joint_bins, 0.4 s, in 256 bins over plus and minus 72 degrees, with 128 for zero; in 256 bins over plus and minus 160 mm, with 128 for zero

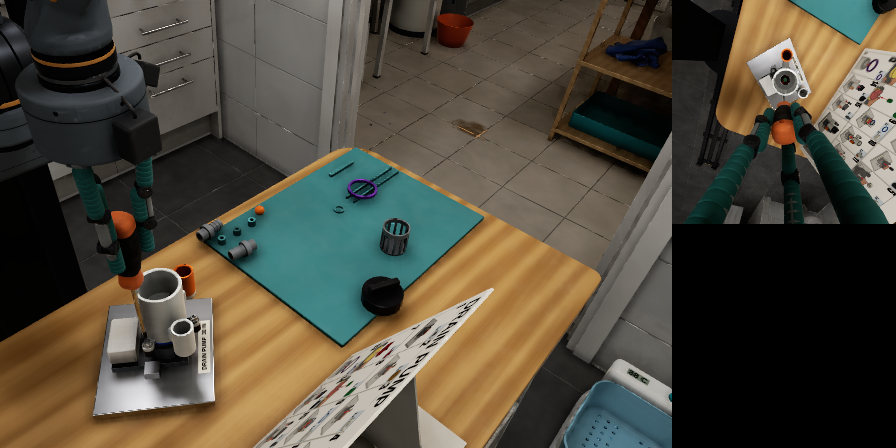R joints -2 1 -4 129 -16 65 4, 445 14 244, 0 2 -100, 36 93 2, 31. Torso joints 777. Base. Camera 880 -180 672, -47 60 -65, 74 67 8

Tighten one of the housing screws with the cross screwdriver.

142 104 130 126 127 129 49 37 128 128 128 128
